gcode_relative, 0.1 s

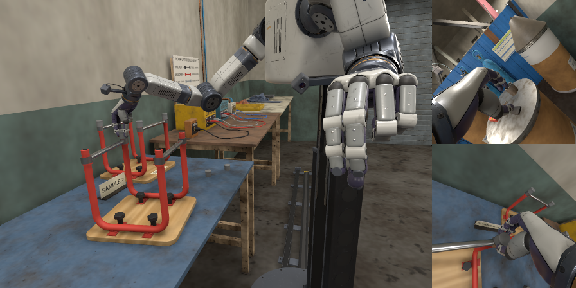R 655 -194 1007, 1 0 -100, 63 -78 0, 21, tips 15 28 124, 24 64 125, 5 64 124, -10 43 56, -22 42 51. L 288 603 1104, 28 49 -82, -61 -57 -55, 40, tips 15 -19 124, 23 -74 126, 6 -75 125, -10 -40 66, -21 -39 60. Base. Camera 462 830 1201, -15 -96 -25, -98 17 -4

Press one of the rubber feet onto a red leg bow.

T1 G91 G1 X0.0 Y0.0 Z0.0 A0.0 B0.0 C0.0 S7.3
T1 M100 (thumb) -1.0 -11.1 3.5
T1 M100 (index) 1.0 5.4 1.5
T1 M100 (middle) 0.0 4.4 1.5
T2 G91 G1 X0.0 Y0.0 Z0.0 A0.0 B0.0 C0.0 S40.6
